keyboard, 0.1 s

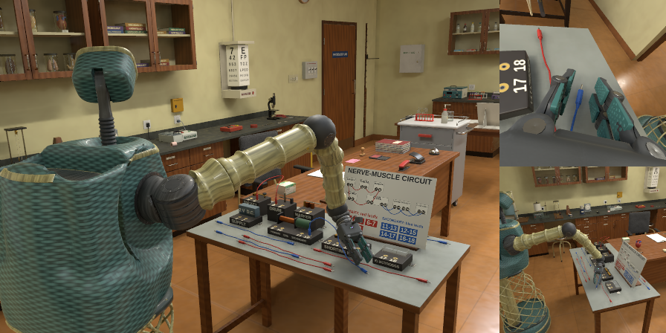R 404 760 1554, 29 59 -75, -93 0 -36, 36. Base. Camera 817, -1 24 97, 100 4 0

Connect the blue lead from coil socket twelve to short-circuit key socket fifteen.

-
